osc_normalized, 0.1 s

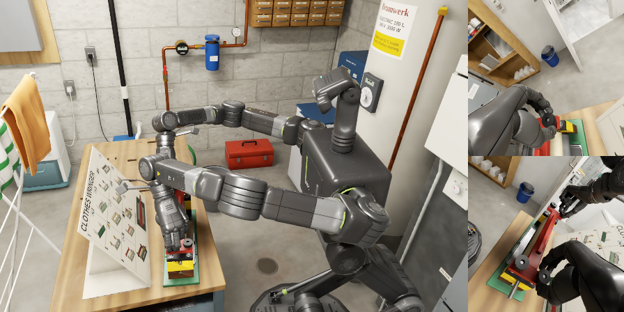R 541 -148 154, 0 0 -100, -1 100 0, 20, tips 15 29 124, 24 64 125, 6 65 125, -10 40 65, -22 39 57. L 534 122 154, 0 0 -100, 42 -91 0, 19, tips 15 -30 125, 24 -64 126, 6 -64 126, -10 -40 64, -21 -40 58. Base. Camera 443 807 881, -10 -84 -54, -99 10 3

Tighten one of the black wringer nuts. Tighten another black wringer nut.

[0.000, 0.000, 0.000, 0.002, 0.001, -0.026, 0.89, 0.000, -0.014, 0.003, 0.000, 0.000, 0.000, 0.000, 0.000, 0.000, 0.000, 0.000, -0.011, 0.000, 0.000, 0.000, 0.000, 0.001, 0.002, 0.002, -0.001, -0.033, 0.91, 0.001, -0.008, -0.002, 0.000, 0.000, 0.000, 0.003, 0.009, -0.005, 0.000, 0.000, -0.007, 0.000, 0.000, 0.000, 0.000, 0.000, 0.000]
